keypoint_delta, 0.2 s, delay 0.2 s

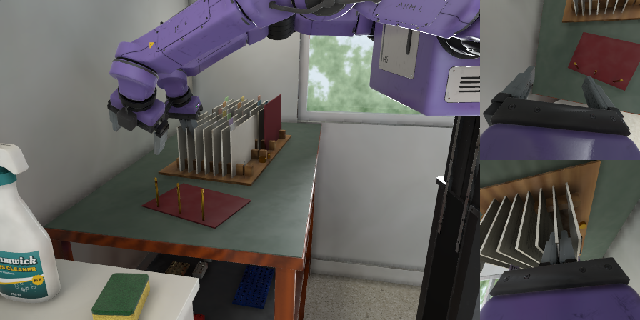R -149 310 1127, 16 88 44, -94 1 33, 8. L -223 228 809, -21 76 62, 87 44 -24, 94. Base. Camera 436, 0 34 94, 100 1 0

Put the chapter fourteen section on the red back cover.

R499467498492500503507500498 L500500500
